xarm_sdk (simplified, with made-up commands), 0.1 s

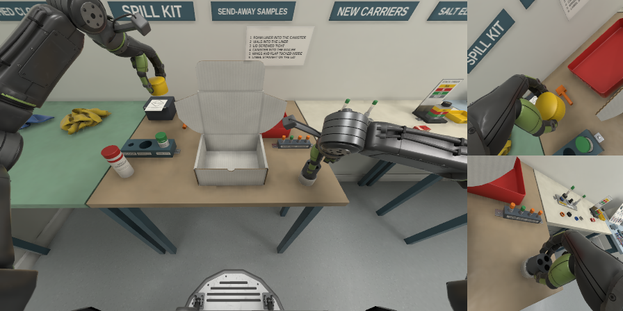R 423 -245 900, 0 -1 -100, 81 -58 0, 35, tips 15 21 125, 24 71 125, 6 70 126, -10 41 64, -21 39 58. L 619 246 1068, 10 -2 -99, -98 16 -10, 50, tips 15 -14 124, 24 -79 125, 5 -78 125, -10 -43 56, -22 -42 51. Base. Head 0 46. Camera 103 0 1275, 69 0 -72, 0 -100 0
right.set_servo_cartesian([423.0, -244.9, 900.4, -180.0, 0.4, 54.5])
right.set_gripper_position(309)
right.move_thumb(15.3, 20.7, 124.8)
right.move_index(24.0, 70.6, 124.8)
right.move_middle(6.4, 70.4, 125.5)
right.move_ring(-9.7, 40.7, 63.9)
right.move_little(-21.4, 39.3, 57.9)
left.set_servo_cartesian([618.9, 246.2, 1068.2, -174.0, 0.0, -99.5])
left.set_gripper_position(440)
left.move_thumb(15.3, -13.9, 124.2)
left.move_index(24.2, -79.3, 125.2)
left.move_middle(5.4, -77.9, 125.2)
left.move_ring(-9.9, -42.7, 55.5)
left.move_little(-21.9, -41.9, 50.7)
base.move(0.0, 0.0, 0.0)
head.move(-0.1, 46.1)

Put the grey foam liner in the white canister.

right.set_servo_cartesian([422.9, -245.9, 894.2, -180.0, 0.4, 54.5])
right.set_gripper_position(277)
right.move_thumb(15.4, 23.3, 124.4)
right.move_index(23.9, 69.6, 125.1)
right.move_middle(6.4, 68.5, 125.1)
right.move_little(-21.0, 39.4, 57.5)
left.set_servo_cartesian([618.9, 246.3, 1068.3, -173.9, 0.0, -99.5])
left.set_gripper_position(309)
left.move_thumb(16.2, -30.9, 121.9)
left.move_index(22.7, -70.5, 124.2)
left.move_middle(5.2, -69.0, 123.2)
left.move_ring(-10.1, -42.5, 55.7)
left.move_little(-21.4, -41.5, 51.1)
